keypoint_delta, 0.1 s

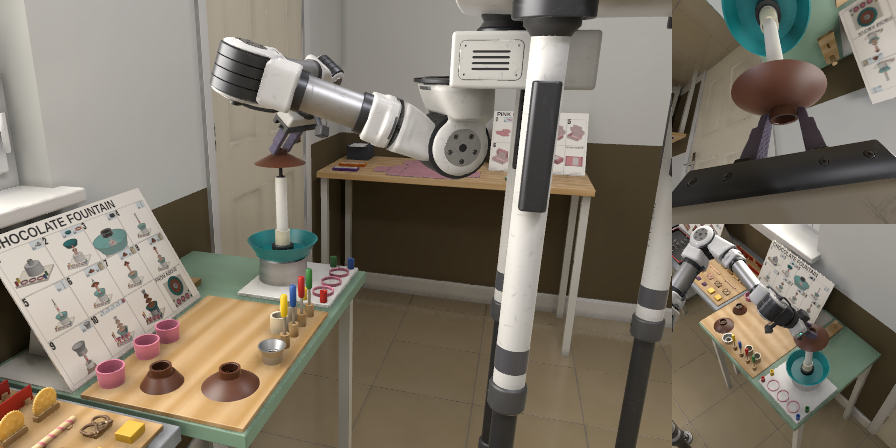R -133 210 1331, -49 78 39, -62 0 -79, 37. Base. Camera 562, 0 29 96, 100 0 0

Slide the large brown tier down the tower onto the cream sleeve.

R500510500492500490508500510
